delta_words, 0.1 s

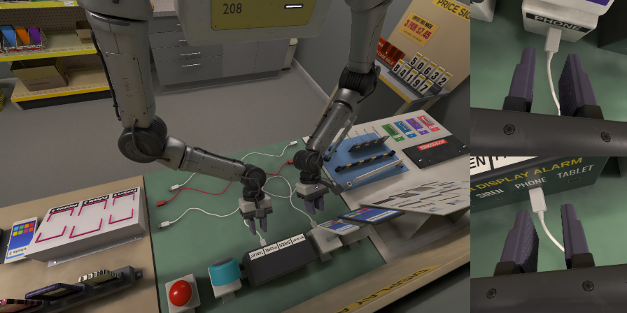R 131 691 220, 19 70 -69, -96 0 -27, 25. L 338 690 294, 28 71 -64, -92 0 -40, 25. Base. Camera 788, 7 81 59, 100 -8 0

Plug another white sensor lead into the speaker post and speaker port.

R left 33 up 7 away 8 cw 9 open 7 L up 7 away 18 ccw 8 open 7 B500500500
